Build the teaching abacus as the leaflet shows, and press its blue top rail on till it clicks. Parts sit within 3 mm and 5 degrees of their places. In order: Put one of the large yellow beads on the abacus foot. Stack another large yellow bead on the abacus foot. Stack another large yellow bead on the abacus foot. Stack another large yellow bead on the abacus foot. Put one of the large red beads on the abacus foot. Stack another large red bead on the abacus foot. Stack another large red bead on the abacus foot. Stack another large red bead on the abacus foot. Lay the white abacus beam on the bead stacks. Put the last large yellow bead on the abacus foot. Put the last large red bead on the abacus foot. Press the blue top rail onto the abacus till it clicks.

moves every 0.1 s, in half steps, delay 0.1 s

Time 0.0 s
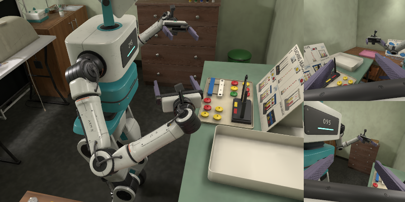C536 R513637471489507599599497511128e454666396 L533634565526507404405482473128e453670622

hold
B500500498
B500500493
B500500486
B500500478
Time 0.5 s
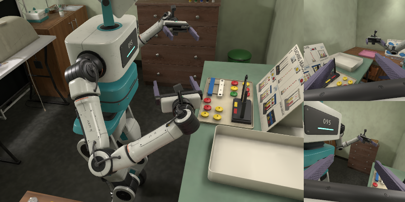C536 R512637470490507599599497510128e453666396 L534634564525507403405482474128e454670622

B500500471
L501500498 B500500464
B500500458
R498500499 B500500452
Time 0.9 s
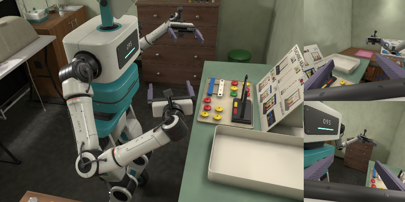C536 R508637462500507600600497500128e443666395 L538634554515507401403482484128e463670620

B500500446
B500500441
B500500436
L498500499 B500500432
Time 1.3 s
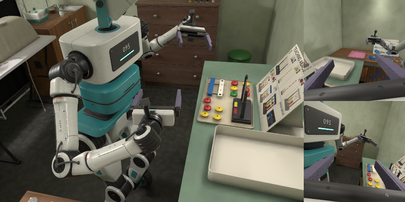C536 R498637451517507598599497483128e423666395 L544634536498507400402482500128e480670614

B500500427
B500500424
B500500421
B500500419
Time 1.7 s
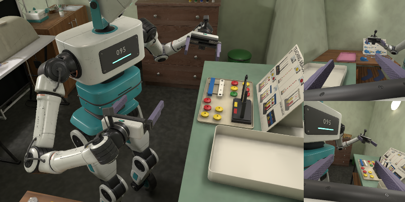C536 R483637438538507592592497462128e398666400 L546634511476507403404482522128e501670602

R498500499 L501500498500500500500 B500500418
B500500417
R500500500 L500500500 B500500417
B500500417
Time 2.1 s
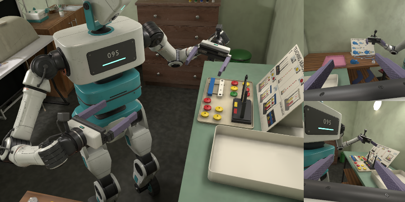C536 R463637428560507579580497440128e371666413 L542634483452507412413482546128e522670582

B500500418
R500500500500500500500 B500500419
B500500421
B500500424
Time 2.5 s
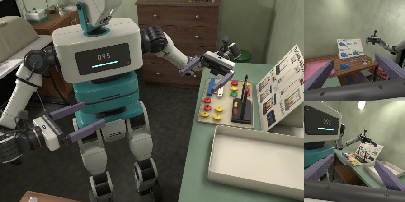C536 R441637424578507562562497422128e349666432 L532634457432507427427482566128e536670559

B500500428
B500500432
L502500501 B500500437
B500500442
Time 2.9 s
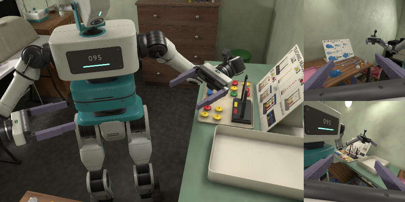C536 R422637425590507544544497410128e333666453 L518634438418507443443482580128e544670535

B500500447
B500500452
R503500500 B500500459
B500500465
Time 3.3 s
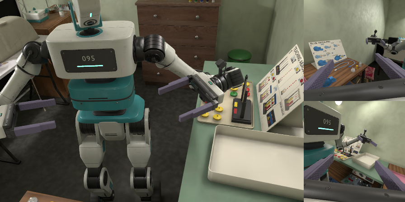C536 R409637428595507529529497404128e325666471 L505634426410507457456482588128e547670517

L502500501 B500500472
B500500479
B500500486
L502500501
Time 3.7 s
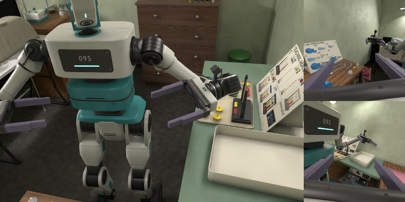C536 R402637430597507522522497402128e322666481 L498634421407507464463482591128e546670507

B496500499
B488500500
B478500500
B467500500
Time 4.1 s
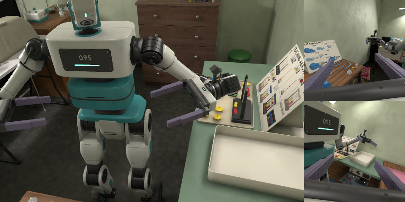C536 R402638433597507521521497402128e322666484 L498634423407507464464482591128e547670508

B457500499
B449500499
B443500500
B438500500
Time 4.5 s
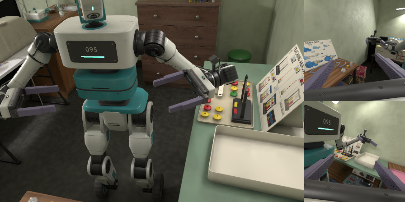C536 R405637453598507521521497402128e324666502 L501634443407507465464482591128e549670525

B435500499
B434500499
B434500500
B436500500
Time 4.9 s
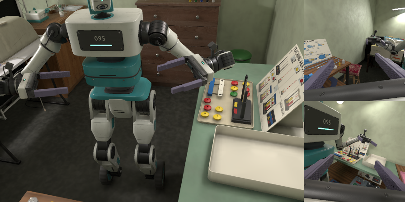C536 R409637482598507521521497402128e328666530 L505634471407507465464482591128e553670553

B440500499
B446500499
B453500500
B461500500
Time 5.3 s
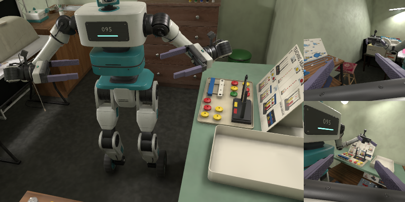C536 R412637507598507521521497402128e331666556 L508634497407507465464482592128e556670579

B470500500
B481500500
B492500500
B499500503
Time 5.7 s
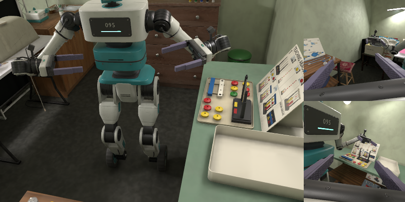C536 R414637519598507520521497402128e333666570 L510634508407507465464482592128e558670593

B500500511
B500500522
B500500532
R503500500 L503500500 B500500540
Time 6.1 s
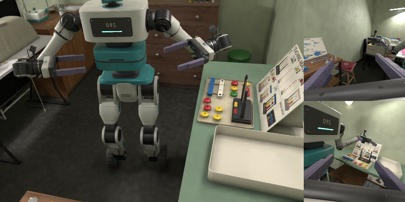C536 R417637517597507525525497403128e334666566 L514634511408507461460482590128e558670597

B499500548
B499500556
B500500562
R501500498 L500500500 B500500568
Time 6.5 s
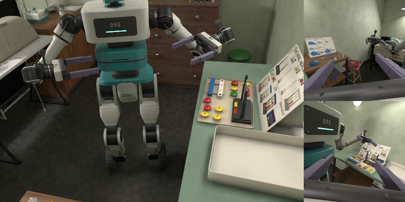C536 R431637513591507540540497408128e340666550 L527634522416507447446482582128e558670613

L500500500 B500500573
B500500577
L502500501500498500500 B500500579
L500500500 B500500580
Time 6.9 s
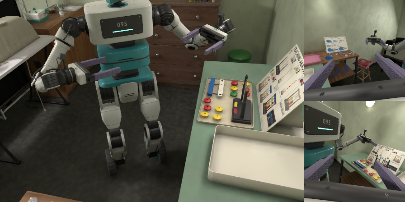C536 R451637512580507559560497420128e354666528 L542634542430507429429482568128e552670637

R500500500500500500500 B500500580
B500500579
B500500577
B500500573
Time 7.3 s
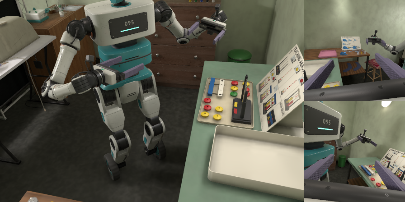C536 R472637515563507577577497437128e374666507 L553634567450507414414482548128e539670661

R500500500500500500500 B500500568
B500500563
B500500557
L498500499500502500500 B500500549
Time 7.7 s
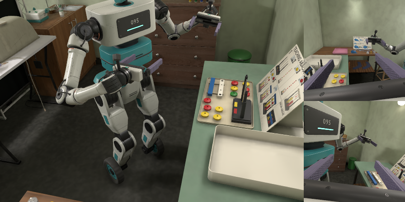C536 R489637522546507589589497454128e395666494 L558634589468507405406482530128e524670679

R497500500 B500500540
B500500531
L501500498 B500500522
B500500513
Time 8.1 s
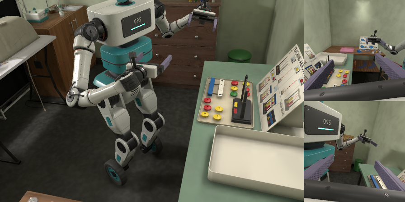C536 R497637527536507593593497464128e409666488 L558634602479507403404482520128e514670688

R500500497 L500500497
hold
hold
hold
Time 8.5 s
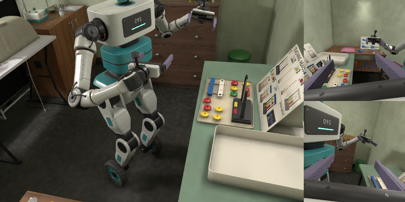C536 R498637528534507594594497466128e411666488 L558634603480507402403482519128e512670690

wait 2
L500498497
L496492492497504500500
L493486487494506501500
L491482482490508502500e513498497
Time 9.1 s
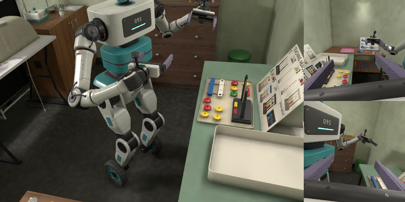C536 R498637528535507594594497466128e411666488 L558633602478506403404482521128e513670690

L489476478489510504500e520496498
L489470473486512504500e525496495
L485464467485514506500e529494493
L482460465484516507500e532492492
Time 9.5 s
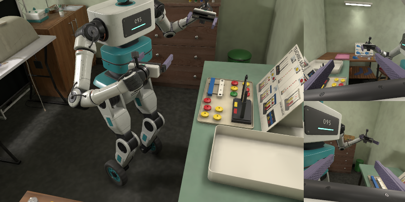C536 R498637528535507594594497466128e411666488 L555627596470496405406482530128e517670689

L482456465482518509500e536490491
L482454465483518512500e539490490
L482452462484518513500e539488490
L482452462485518516500e542484490
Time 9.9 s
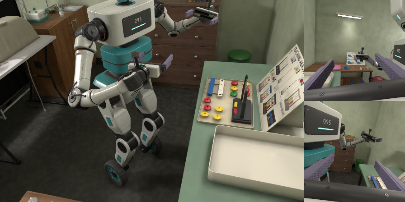C536 R498638528535507594594497466128e411666488 L551617588458482411413479545128e525667687

L486454460488516518500e542480490
L490458458489516522500e542478490
L494462457493514525500e543472491
L502468453496512527500e542468493
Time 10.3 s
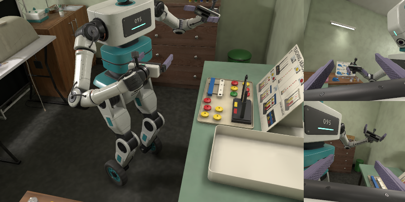C536 R498637528535507594594497466128e411666488 L548607579450467420424472558128e535663685

L509476451500508528500e541466494
L516486449504504529500e537462496
L524498445510502532500e535458498
L532510441515498533500e534454499
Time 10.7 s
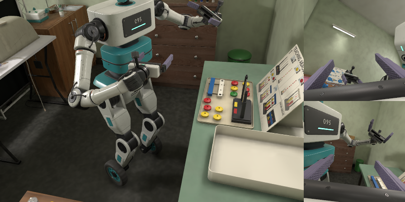C536 R498637528534507594594497466128e411666488 L551603568454458422436455562128e545655683

L541526443517492532500e529452503
L551542446523488532500e523450506
L560556451529484531500e521446509
L570572459532478531500e517446511
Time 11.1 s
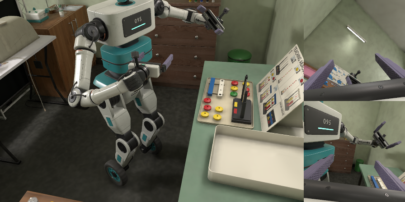C536 R498637528535507594594497466128e411666488 L560610556468460414446432551128e551645683

L577584469534474528500e511444514
L582594482535472523500e507450513
L583600496536468516500e503456513
L581602505536466506500e502460510
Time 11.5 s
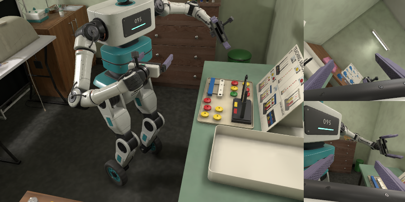C536 R498637528535507594594497466128e411666488 L577629550492480402455413521128e554634685

L574598511538466495500e501460511
L564592513540470483500e502468507
L550584515541476472500e503476503
L538574513542482464500e505484497
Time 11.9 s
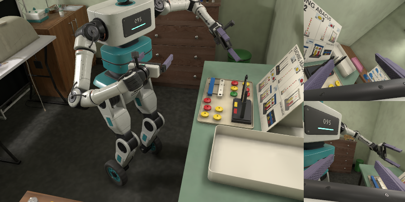C536 R498637528535507594594497466128e411666488 L592650553516507402447416485128e555626687

L525566513543488463500
L517560514543496463500
L512554517542500464500
L508550519539504468500
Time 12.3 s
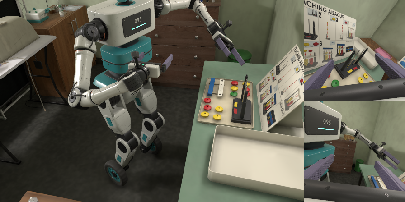C536 R498637528535507594594497466128e411666488 L598664556528531409429443458128e556623686

L502550523538506472500
L501544524536508475500
L498540524535508477500
L497534523532508480500
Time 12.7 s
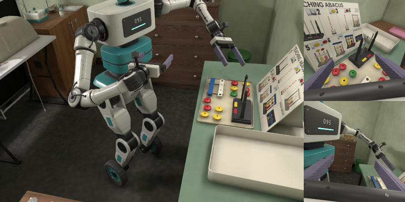C536 R498637528535507594594497466128e411666488 L599674561533549419418473450128e557620685

L498528522527510483500
L499524520523510488500
L498522519519508490500
L497516516515506491500
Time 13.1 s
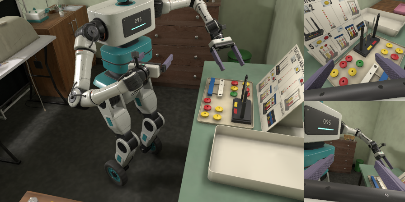C536 R498637528535507594594497466128e411666488 L598680566534560428412493453128e557620685

L498512512512504494500
L499506507508502496500
hold
hold
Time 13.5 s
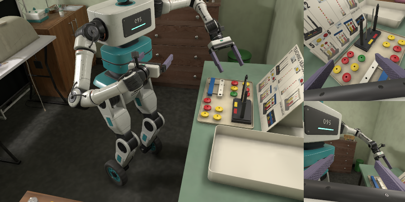C536 R498637528535507594594497466128e411666488 L598682568535564432411500455128e557619685

L500502500500500500491
L500510500
L502524501500500500463
L505544504500502500500
L505564507500502500461
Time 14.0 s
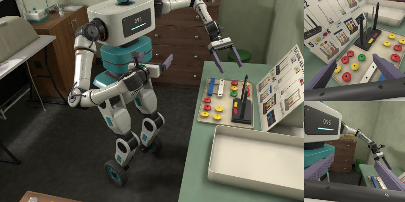C536 R498637528535507594594497466128e411666488 L598685568535564432411500455102e558620684

L506572508
L505568507500502500484
L503550505
L502532504
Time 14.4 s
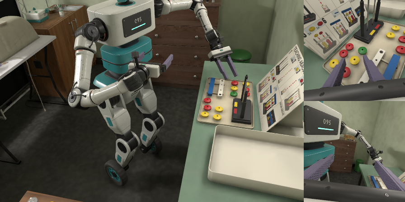C536 R498637528535507594594497466128e411666488 L599699570534564431410500456054e559624682

L502514501
hold
hold
hold
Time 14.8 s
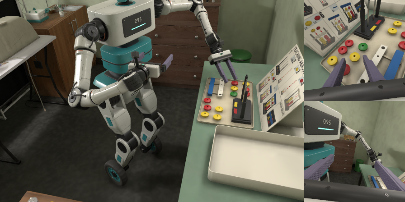C536 R498637528535507594594497466128e411666488 L600703570534564431410500456054e559625681

L505508491
L509516479e515506476
L511524470
L515526469
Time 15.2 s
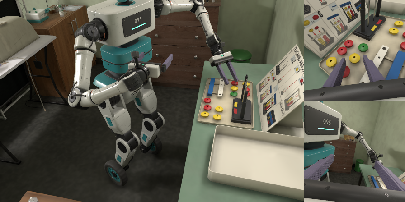C536 R498637528535507594594497466128e411666488 L601706567533564431410500456054e561626678

L514526473
L511518480500500500475
L504510488
L502504494
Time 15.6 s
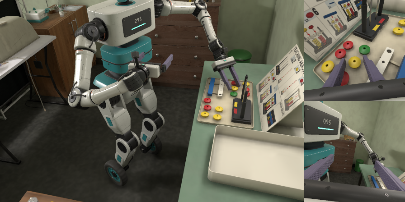C536 R498637528535507594594497466128e411666488 L604710562533564431410500457054e564630672

hold
hold
hold
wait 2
L502486501500496500500
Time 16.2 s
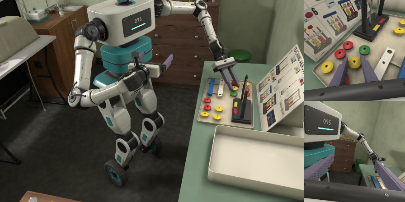C536 R498637528535507594594497466128e411666488 L604711561533564431410500457037e564630671

L500468500500492500500
L498442490500488500500
L496424476500482500500
L493422455500472500500
